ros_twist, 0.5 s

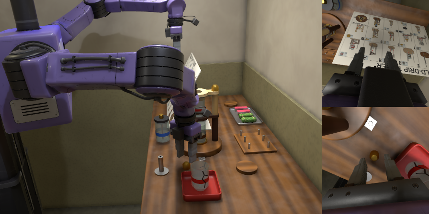R 463 -145 50, 0 0 -100, 45 -89 0, 42. L 591 255 313, 0 0 -100, 31 95 0, 50. Camera 173 -906 541, 25 90 -36, 95 -29 -7

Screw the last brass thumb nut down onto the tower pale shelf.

right_twist: {linear: {x: -0.002, y: 0.004, z: -0.060}, angular: {x: 0.00, y: 0.00, z: 0.00}}
right_gripper: {position: 0.042}
left_twist: {linear: {x: 0.000, y: 0.000, z: 0.000}, angular: {x: 0.00, y: 0.00, z: 0.00}}
left_gripper: {position: 0.050}
